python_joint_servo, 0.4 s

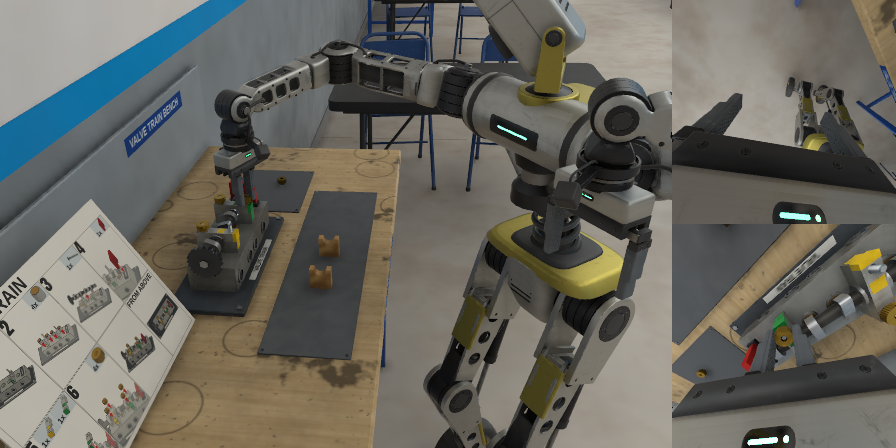R joints 103 62 -108 82 -83 84 79, 482 -407 129, 0 0 -100, 88 48 0, 24. L joints 14 111 16 131 -54 97 -136, 257 311 292, 0 0 -100, 0 -100 0, 110. Torso joints 439. Base. Camera 833 748 745, -38 -77 -50, -89 46 -4
right.servo_j([1.790, 1.086, -1.892, 1.425, -1.454, 1.461, 1.383])
right.gripper.move(0.024)
left.servo_j([0.243, 1.946, 0.273, 2.294, -0.947, 1.691, -2.373])
left.gripper.move(0.110)
torso.move(0.439)
base.move(0.000, 0.000, 0.000)

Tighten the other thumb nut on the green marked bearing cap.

right.servo_j([1.804, 1.083, -1.914, 1.423, -1.444, 1.455, 2.346])
right.gripper.move(0.014)
left.servo_j([0.242, 1.948, 0.275, 2.293, -0.944, 1.691, -2.374])
